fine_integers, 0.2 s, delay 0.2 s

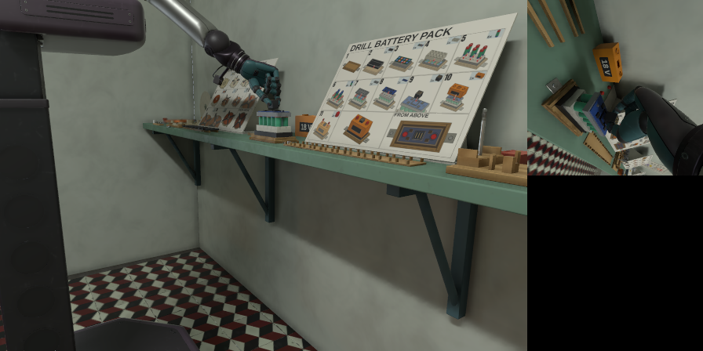R 513 16 909, -2 -69 -72, 100 1 -5, 5, tips 15 33 124, 16 61 125, 7 45 63, -10 43 56, -22 42 51. Base. Camera -66 -871 907, 52 83 -19, 85 -53 0
51251,1607,90925,17565,18151,-7542,478,1490,3305,12387,1557,6104,12515,671,4461,6279,-996,4316,5621,-2187,4178,5093,0,0,0

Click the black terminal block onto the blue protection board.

51252,1618,90659,17560,18142,-7524,0,2039,7083,10420,2342,2407,10425,668,4466,6276,-1007,4339,5616,-2152,4178,5084,0,11,0
